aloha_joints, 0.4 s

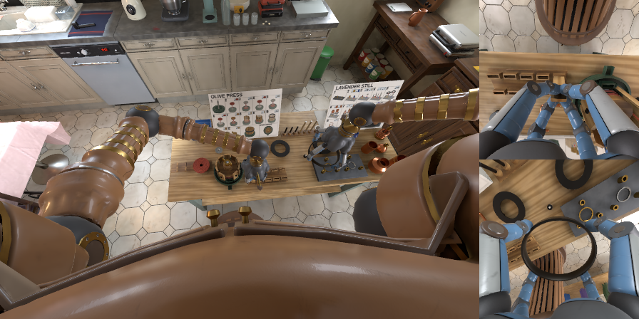R joints 80 104 -131 129 74 -49 -146, 422 -463 1022, 0 0 -100, -96 -27 0, 140, tips 0 -80 179, 79 0 179, 0 80 179, -80 -1 179. L joints 11 64 -114 110 58 -78 64, 380 -114 902, -3 0 -100, -72 69 2, 7, tips 0 14 177, 11 3 176, -2 -13 177, -13 -2 177. Torso joints 521. Base. Camera 97 -11 1743, 42 -4 -91, -11 -99 0
[0.190, 1.125, -1.996, 1.923, 1.018, -1.360, 1.119, 0.03, 0.000, 0.014, 0.177, 0.011, 0.003, 0.176, -0.002, -0.013, 0.177, -0.013, -0.002, 0.177, 1.392, 1.823, -2.287, 2.254, 1.289, -0.862, -2.541, 0.72, 0.000, -0.080, 0.179, 0.079, 0.000, 0.179, 0.000, 0.080, 0.179, -0.080, -0.001, 0.179, 0.521, 0.000, 0.000, 0.000]

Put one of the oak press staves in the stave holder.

[0.187, 1.116, -2.014, 1.933, 0.972, -1.362, 1.148, 0.00, -0.003, -0.012, 0.158, -0.019, -0.018, 0.152, 0.011, 0.023, 0.147, 0.022, 0.019, 0.147, 1.393, 1.825, -2.286, 2.255, 1.290, -0.862, -2.541, 0.64, 0.000, -0.060, 0.177, 0.044, 0.003, 0.174, 0.000, 0.045, 0.175, -0.044, 0.003, 0.174, 0.521, 0.000, 0.000, 0.000]
